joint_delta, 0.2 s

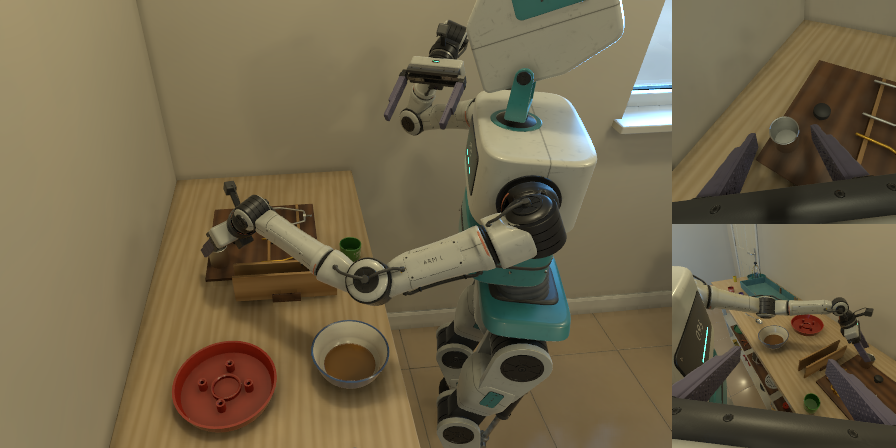R joints 54 37 14 144 -65 102 28, 271 -118 393, 28 82 -50, 92 -38 -10, 128. L joints 63 12 -48 55 -124 59 -11, 729 50 92, 52 -43 -74, -63 -78 1, 80. Torso joints 389. Base. Camera 289 1005 930, 12 -78 -61, -99 -15 0

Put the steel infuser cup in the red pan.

L507460494415503457461500 B500500500
